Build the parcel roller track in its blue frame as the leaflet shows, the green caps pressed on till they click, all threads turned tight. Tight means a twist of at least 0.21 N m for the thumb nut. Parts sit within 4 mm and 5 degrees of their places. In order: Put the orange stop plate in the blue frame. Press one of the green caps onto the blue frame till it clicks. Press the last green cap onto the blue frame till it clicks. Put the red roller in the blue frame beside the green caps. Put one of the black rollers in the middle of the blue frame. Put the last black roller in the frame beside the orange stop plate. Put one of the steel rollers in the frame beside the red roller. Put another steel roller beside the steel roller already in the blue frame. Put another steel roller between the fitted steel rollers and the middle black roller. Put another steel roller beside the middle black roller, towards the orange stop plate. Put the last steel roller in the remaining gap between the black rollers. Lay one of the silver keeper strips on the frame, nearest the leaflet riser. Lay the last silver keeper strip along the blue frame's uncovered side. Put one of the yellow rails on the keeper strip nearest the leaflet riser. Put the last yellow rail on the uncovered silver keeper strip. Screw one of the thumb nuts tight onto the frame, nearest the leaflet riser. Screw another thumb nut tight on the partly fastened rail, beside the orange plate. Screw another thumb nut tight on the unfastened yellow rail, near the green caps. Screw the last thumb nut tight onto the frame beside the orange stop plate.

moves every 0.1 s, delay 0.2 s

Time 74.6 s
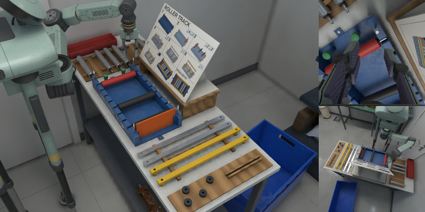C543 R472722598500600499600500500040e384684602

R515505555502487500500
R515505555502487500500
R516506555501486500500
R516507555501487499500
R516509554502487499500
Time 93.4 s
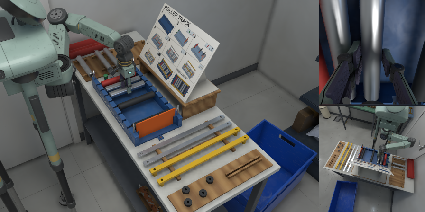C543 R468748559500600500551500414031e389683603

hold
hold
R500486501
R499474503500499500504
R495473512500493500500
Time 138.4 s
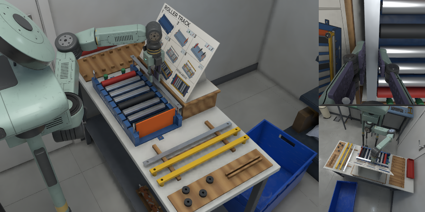C543 R501731557500600500414500449019e412680543

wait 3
R500499500
hold
R500499501
hold
R500499500
hold
R500503500
R500510500
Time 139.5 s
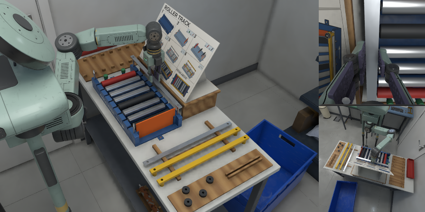C543 R501731557500600500414500449019e412680543

R499513500
R498508502
R499503503
R502500502
R503500501
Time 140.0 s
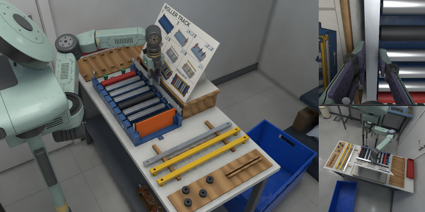C543 R501735557501600500414500449019e411682543

R502500498
R500500497500500499500
R498500498
R497500500
R497500502
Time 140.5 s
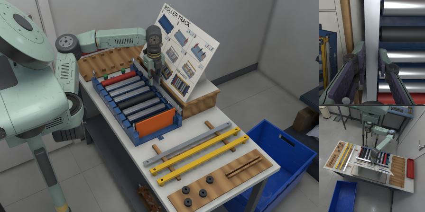C543 R501736557501600500414500449019e412682543

R498500503
R500500501
hold
R501499500
hold
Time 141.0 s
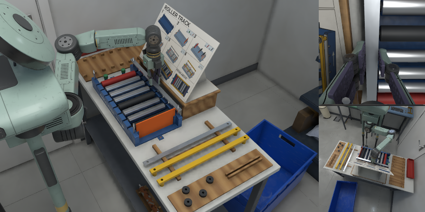C543 R501736557501600499414500449019e411683543

R500499500
hold
R500504500
R500511500501500498500
R500516500502500497500
R499516499503500496500
R499513500502500496500
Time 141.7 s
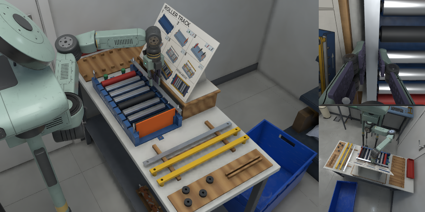C543 R501738557502600500414501449019e411683544

R499509500501500497500
R500505500501500498500
hold
hold
R500501500500500500510
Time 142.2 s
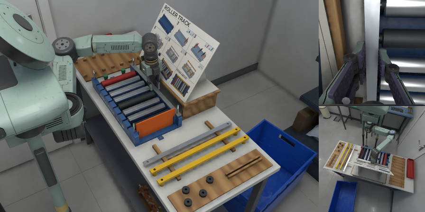C543 R500744557507600503414508449019e407686544

R500501500500500500505
R500501500
hold
hold
hold
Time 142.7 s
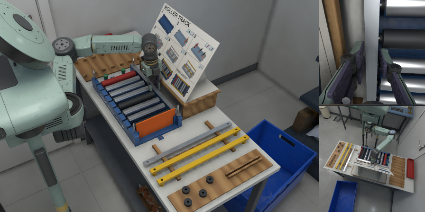C543 R500744557507600504414508449025e406687544

R500486498499501502500
R500472495498502504505
R500465484498507505500e510484497
R500468471498513504500e509486497
R500478462499517503500e506491498
R500488458499519502500
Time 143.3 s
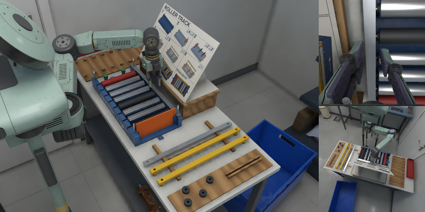C543 R500735554503600501412503453029e409682543

R501496458499519502500
R501499458499520501500
R503500459500520500500
R505500459500520500500
R508500460499520500500
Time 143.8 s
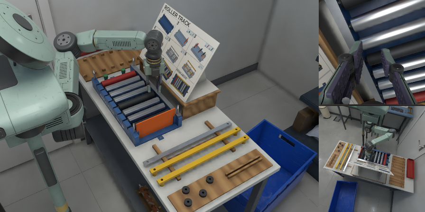C543 R501728533500600500401500484030e412679542

R510500463499519500500
R513500465499519500500
R515500465500520500500
R518500467500520500500
R521500468500520500500e535503499
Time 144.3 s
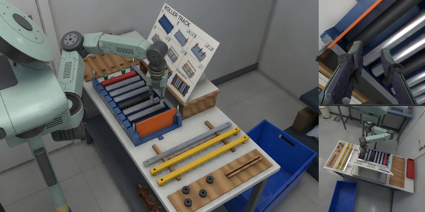C543 R505728513500600500402500519030e421679543

R524500470499520500500e538505498
R527500472499520500500e538504496
R530501475500520500500e540503493
R532502476500519500500
R534505476500519499500
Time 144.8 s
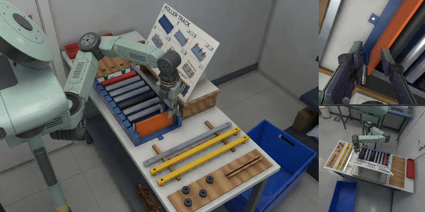C543 R516728497500600500415500553030e439680542

R534510477500519499500
R533520478500519499500
R530529480500518499500
R521535485500513499500
R512534492500507499500
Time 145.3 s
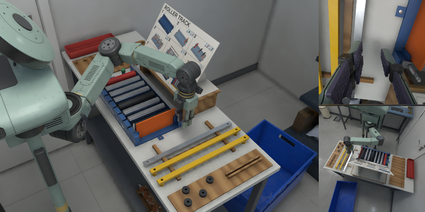C543 R532731486499600500435499576030e460683536

R505529497
R502521499
R500511499
R500503500500500500500
hold
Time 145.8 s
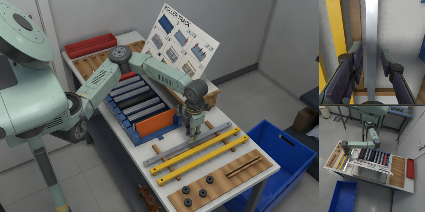C543 R540748481500600500448500586030e467690534

hold
R500507500
R500514500
R500516500499501500500
R500513500
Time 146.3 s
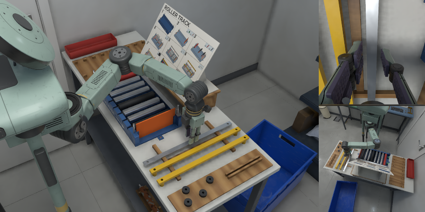C543 R540750481500600500448500586030e467691535

R500509501500500500500
R500505500
hold
hold
R500500500500500500479
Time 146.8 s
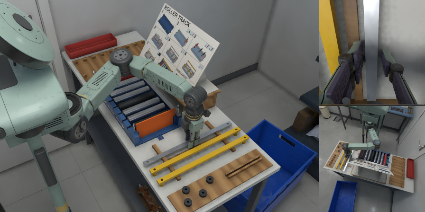C543 R540756481500600500449500586030e468694535

hold
hold
hold
hold
hold
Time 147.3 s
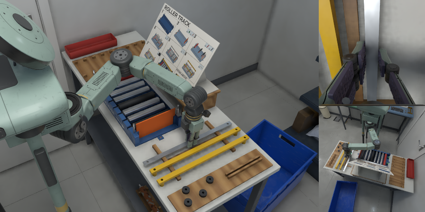C543 R540756481500600500449500586020e468694535

hold
hold
R499486500
R498470501500501500500e496489500
R494457502500503500500e493483500
R487452504500505500500e488479501
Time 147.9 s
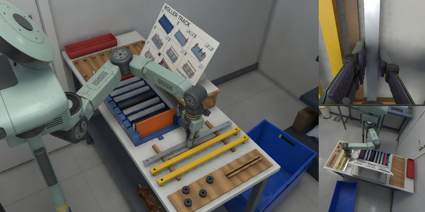C543 R540753481500600500449500586019e467693535

R477452508500509500500e479481506
R466459510500513500500
R457469513500517501500
R453479515501519501500
R451489516500520501500e453497514
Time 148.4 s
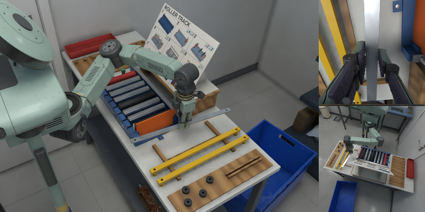C543 R529730484501600500463501593019e459685537

R451495516500520501500e450495511
R451499516500520501500e449498509
R454500516500519501500e447497506
R455501517500520501500e448503504
R456500518500520501500e447504501
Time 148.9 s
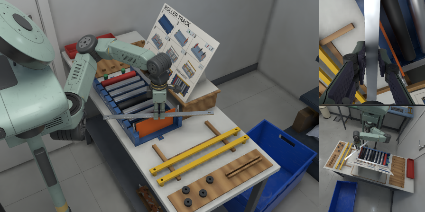C543 R504726492501600500498500600019e434683544

R458500519500519501500e447505498
R458500520500520501500e444501493
R461500520500520501500e444499489
R462501522500520501500e444496483
R464500523500519501500e446494479
